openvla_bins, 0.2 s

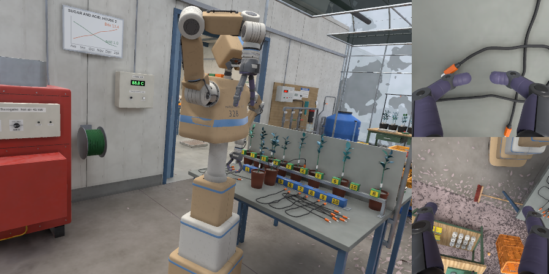R 137 -122 949, -9 98 19, 52 -11 85, 126, tips 0 -74 146, 0 74 147. L 195 253 1911, -20 98 4, -78 -18 60, 25, tips 0 21 130, 0 -20 130. Base. Camera 625, 9 -98 -18

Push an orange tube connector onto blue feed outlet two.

128 128 128 128 128 128 255 128 128 128 128 128 128 141 134 127 118 76 129 49 128 128 128 128 128 128 128 128 128
